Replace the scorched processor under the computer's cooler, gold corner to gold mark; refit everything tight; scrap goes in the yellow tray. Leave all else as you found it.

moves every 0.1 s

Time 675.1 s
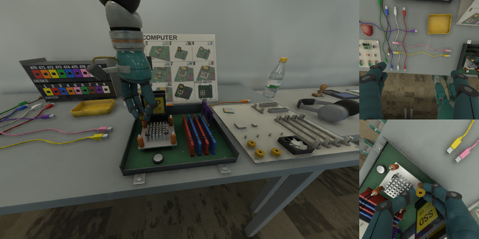C533 R476541318500600500423500563012t500485646i512514647m488515647e546465299 L395480314500600500599500514126t500575645i512426647m488426647e377445245 E492533

Rt500508497i500496498m500495498
Rt500513495i500492497m500490497
Ri500492497m500491497
Ri500491497m500491497
R500500500500496500500t500512495i500491496m500491497
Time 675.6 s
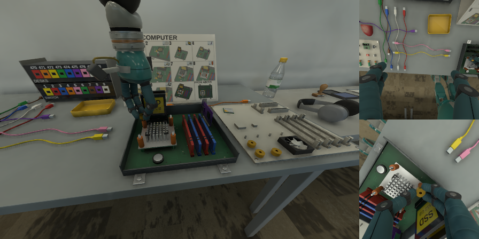C533 R476541318500600500422500563009t500487645i512513646m488514646e546465299 L395480314500600500599500514126t500575645i512426647m488426647e377445245 E492533

R500499501500476500500
R500499501500453500500
R500498501500442500500i500491496m500490496e501499500
R500498501500440500500t500514494i500490496m500489496
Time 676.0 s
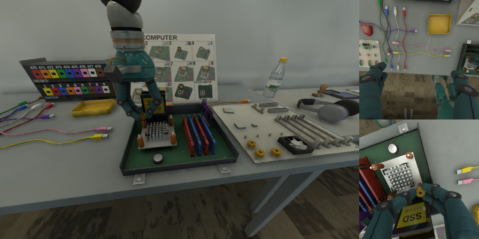C533 R476541318500600500400500500009t500487645i512512646m488513646e547466299 L395480314500600500599500514126t500575645i512426647m488426647e377445245 E492533

R500498501500439499500t500516492i500488495m500488495
R500499501500444499500
R499499501500464500500t500516493e499498500
R500500500500487500500t500515493
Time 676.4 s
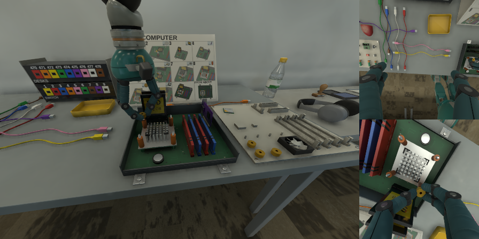C533 R476540318500600500421500439008t500488645i512512646m488513646e547466299 L395480314500600500599500514126t500575645i512426647m488426647e377445245 E492533

hold
hold
R500492500500500500500
R502485500
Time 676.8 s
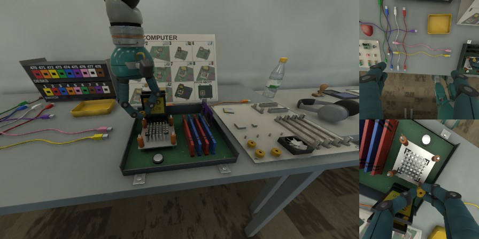C533 R476539318500600500421500439008t500488645i512512646m488513646e547465299 L395480314500600500599500514126t500575645i512426647m488426647e377445245 E492533

R512483498500502500500
R526487496500504500500
R538493495500507500500
R546498494500509500500
